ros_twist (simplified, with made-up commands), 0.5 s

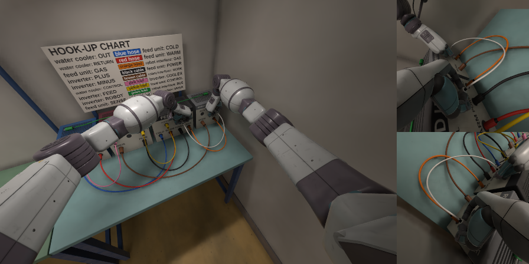R 929 -317 125, 41 -41 -82, -21 83 -52, 4, tips 29 41 133, 28 75 136, 9 56 79. L 864 -64 125, 27 15 -95, -25 97 8, 4, tips 29 -40 133, 27 -73 135, 8 -56 79. Base. Camera 129 -17 737, 70 -15 -69, -21 -98 0

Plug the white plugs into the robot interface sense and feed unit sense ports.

right_twist: {linear: {x: -0.007, y: -0.001, z: 0.014}, angular: {x: 0.00, y: 0.00, z: 0.00}}
right_gripper: {position: 0.016}
right_thumb: {thumb_x: -0.008, thumb_y: -0.019, thumb_z: 0.001}
right_index: {index_x: -0.003, index_y: 0.015, index_z: -0.002}
right_middle: {middle_x: 0.000, middle_y: -0.002, middle_z: 0.014}
left_twist: {linear: {x: -0.006, y: -0.003, z: 0.016}, angular: {x: 0.00, y: 0.00, z: 0.00}}
left_gripper: {position: 0.013}
left_thumb: {thumb_x: -0.006, thumb_y: 0.012, thumb_z: 0.001}
left_index: {index_x: -0.002, index_y: -0.019, index_z: 0.000}
left_middle: {middle_x: 0.000, middle_y: 0.006, middle_z: 0.016}
cmd_vel: {linear: {x: 0.000, y: 0.000}, angular: {z: 0.000}}
